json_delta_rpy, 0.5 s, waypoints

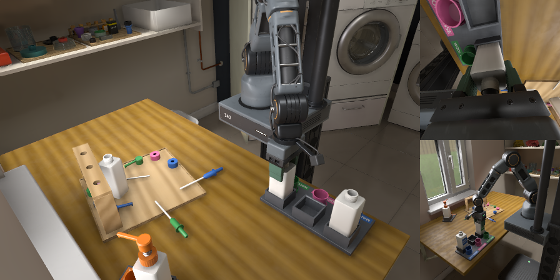R 311 318 123, 0 0 -100, 100 7 0, 52. Base. Camera 849 693 647, -51 -66 -55, -77 64 -5

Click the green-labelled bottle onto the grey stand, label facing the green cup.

{"arm": {"position": {"x": 0.0, "y": 0.0, "z": -6.0}, "rotation": {"roll": 0.1, "pitch": 0.1, "yaw": 0.8}, "grip": 0.71}, "base": {"forward": 0.6, "left": 0.0, "turn_left": 0.0}}
